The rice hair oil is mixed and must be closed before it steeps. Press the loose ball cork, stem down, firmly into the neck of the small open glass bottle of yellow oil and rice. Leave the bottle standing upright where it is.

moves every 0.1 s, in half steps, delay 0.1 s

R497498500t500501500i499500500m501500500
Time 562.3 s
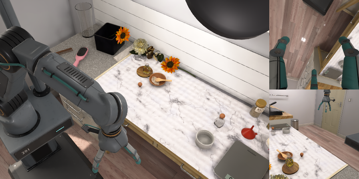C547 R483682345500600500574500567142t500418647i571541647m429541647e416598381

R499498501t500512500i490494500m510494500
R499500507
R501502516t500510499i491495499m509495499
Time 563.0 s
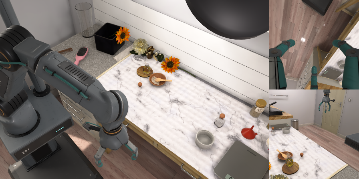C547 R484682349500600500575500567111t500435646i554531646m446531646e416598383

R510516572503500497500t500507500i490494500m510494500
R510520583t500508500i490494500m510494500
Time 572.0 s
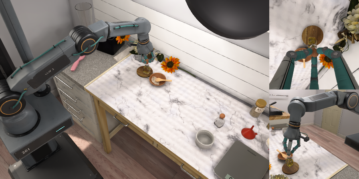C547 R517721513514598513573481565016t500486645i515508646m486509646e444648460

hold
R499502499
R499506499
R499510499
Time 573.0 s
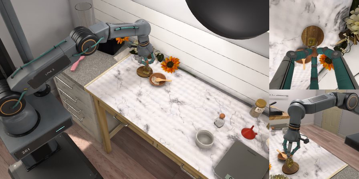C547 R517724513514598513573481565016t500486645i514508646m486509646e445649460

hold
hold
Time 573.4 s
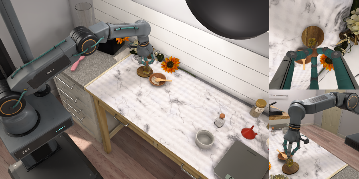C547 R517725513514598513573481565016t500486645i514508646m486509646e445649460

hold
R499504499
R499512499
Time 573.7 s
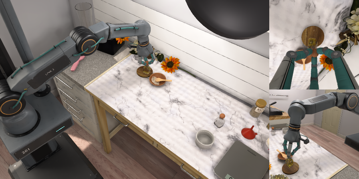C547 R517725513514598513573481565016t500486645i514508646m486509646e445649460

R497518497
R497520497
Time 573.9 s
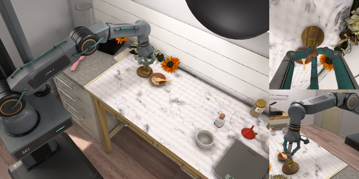C547 R517725513514598513573481565016t500486645i514508646m486509646e445649460

R497524497
R497530497
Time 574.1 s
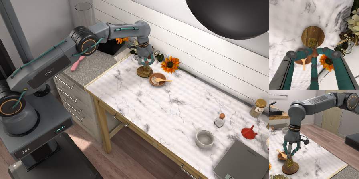C547 R517726513515598513573481565016t500487645i514509646m485509646e445649460

R497534497t500529480i464478467m537478467
R499538496
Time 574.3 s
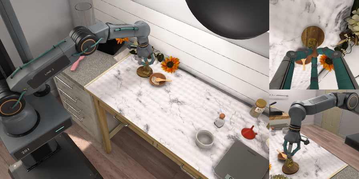C547 R517726513515598513573480565016t500487645i514509645m485509646e445649460

R499540496
R497536497
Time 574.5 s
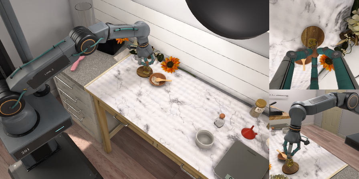C547 R517726513515598513573480565016t500487644i514509645m485510645e445649460

R497530497
R499522499
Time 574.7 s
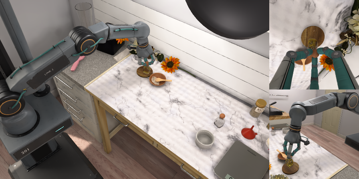C547 R517726513516598514573479565016t500487644i515509645m486510645e445649460

R499514499
R499506499
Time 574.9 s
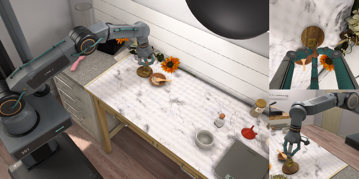C547 R517726513515598514573479565016t500487644i515509645m486510645e445649460

R499502499
R499498499
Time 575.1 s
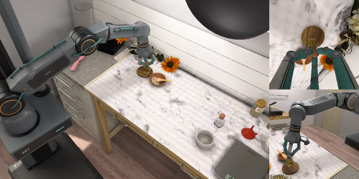C547 R517726513515598513573480565016t500487644i515509645m486510645e445649460

R499496499
R499494499
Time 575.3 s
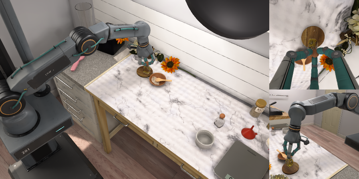C547 R517726513514598513573481565016t500487644i515508645m486510645e445649460

hold
R500494497
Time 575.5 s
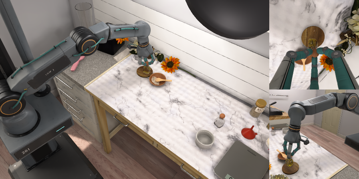C547 R517726513514598513573481565016t500487644i515508645m486510645e445649460

R500494497
hold
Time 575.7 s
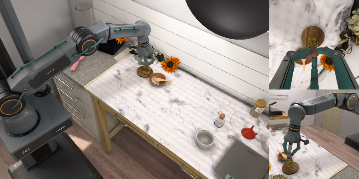C547 R517726513514598513573481565016t500487645i515508645m486510645e445649460

hold
hold
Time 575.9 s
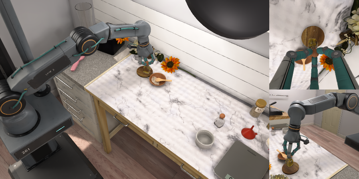C547 R517725513514598513573481565016t500487645i515508645m486510645e445649460

R499500499
Rt500522486i470484478m529482478
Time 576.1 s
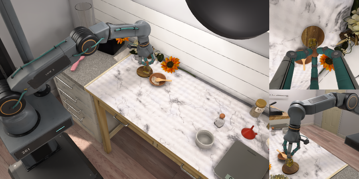C547 R517725513514598513573481565016t500487645i515508645m486510645e445649460

R499502499t500508496i488494494m511493494
Rt500499500i501500500m499500500
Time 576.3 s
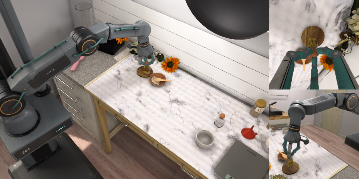C547 R517725513514598513573481565016t500487645i515508645m486510646e445649460

Rt500497500i502501500m498501500
Rt500496500i504502500m496502500
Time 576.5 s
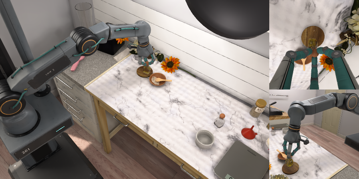C547 R517726513514598513573481565019t500485645i516508646m485510646e445649460

Rt500490500i507505500m493504500
Rt500490501i507505500m492503500
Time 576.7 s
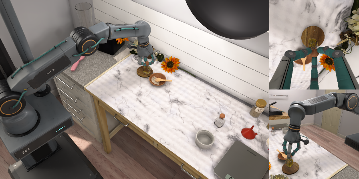C547 R517726513514598513573481565023t500483645i518509646m483511646e445649460

Rt500493501i504503500m495502500
R497494497t500493501i505503501m494503501
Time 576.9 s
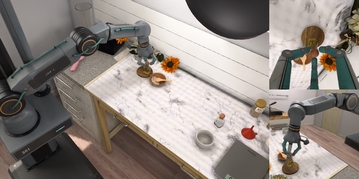C547 R517726513514598513573481565035t500476645i522513646m478513646e445650460

R494480494t500488501i509506501m491505501
R492462492
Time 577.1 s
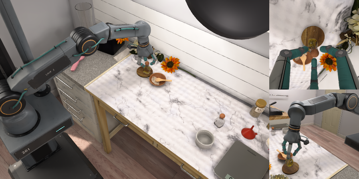C547 R517726513514598513573481565039t500473646i524513646m476514646e445649460

R486440489
R480420483
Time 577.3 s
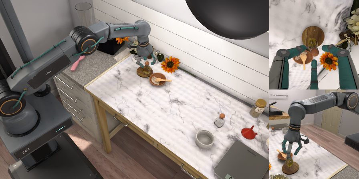C547 R517724513514598513573481565055t500464647i530518647m470518647e444648460

R473412479
R467410476
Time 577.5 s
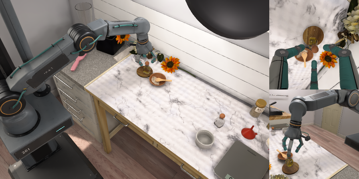C547 R516719512514598513573481565059t500462647i532519647m468519647e443643459

R467424476
R472440480
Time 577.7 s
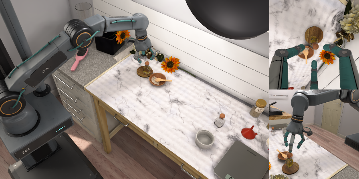C547 R514712510514598513573481565060t500462647i532519647m468519647e441637457

R480462486
hold
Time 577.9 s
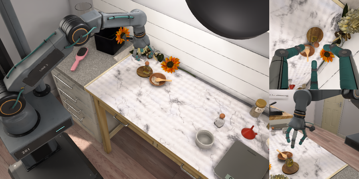C547 R512708509514598513573481565060t500462647i532519647m468519647e438632456

hold
hold
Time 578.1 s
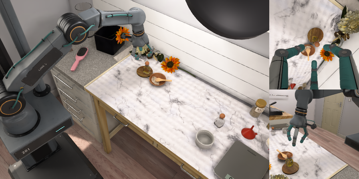C547 R510705508514598513573481565060t500462647i532519647m468519647e437630455

hold
hold
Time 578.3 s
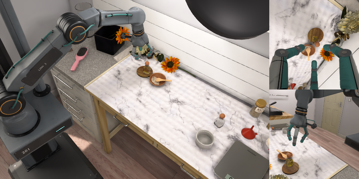C547 R510705508514598513573481565060t500462647i532519647m468519647e437630455

hold
hold
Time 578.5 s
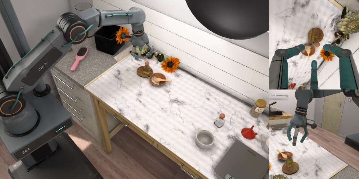C547 R510704508514598513573481565060t500462647i532519647m468519647e437630455

hold
hold
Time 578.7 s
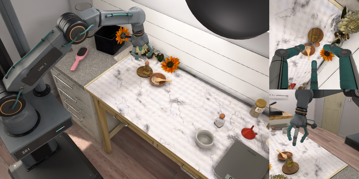C547 R510704508514598513573481565060t500462647i532519647m468519647e437630455

hold
hold
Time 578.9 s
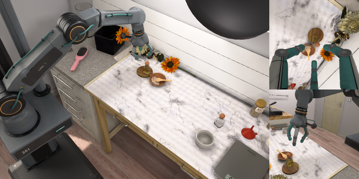C547 R510704508514598513573481565060t500462647i532519647m468519647e437630455

done
